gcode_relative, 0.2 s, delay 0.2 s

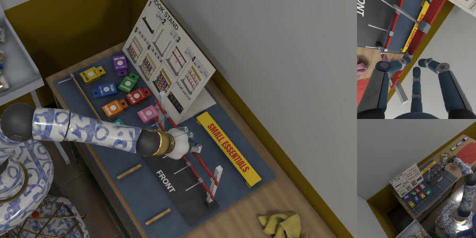R 611 -280 314, 65 0 -76, 76 1 65, 16, tips 0 -23 147, 11 7 146, -11 7 146. Base. Camera 158 -778 1674, 30 38 -87, 84 -54 5

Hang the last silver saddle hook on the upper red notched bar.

G91 G1 X-0.6 Y-0.3 Z0.5 A0.0 B0.0 C0.0 S19.6
M100 (thumb) 0.0 1.6 -0.1
